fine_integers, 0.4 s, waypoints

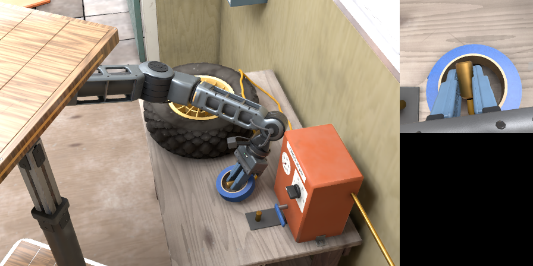R 530 -521 43, -37 36 -86, 75 66 -5, 20. Camera -337 -725 1165, 66 24 -72, 34 -94 0
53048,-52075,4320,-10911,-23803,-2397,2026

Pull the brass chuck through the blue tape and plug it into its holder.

50194,-48882,8257,-9758,-24335,-2675,0
